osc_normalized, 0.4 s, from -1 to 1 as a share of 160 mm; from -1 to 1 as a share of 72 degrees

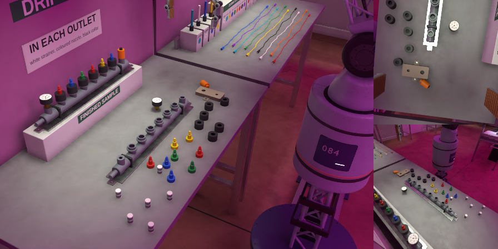R -29 -652 325, 0 0 -100, 0 -100 0, 176. Base. Camera 1320 -4 919, -73 -35 -59, -46 89 4

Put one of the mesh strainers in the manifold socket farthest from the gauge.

[0.000, -0.001, -0.266, 0.000, 0.000, 0.000, -1.00, 0.000, 0.000, 0.000]
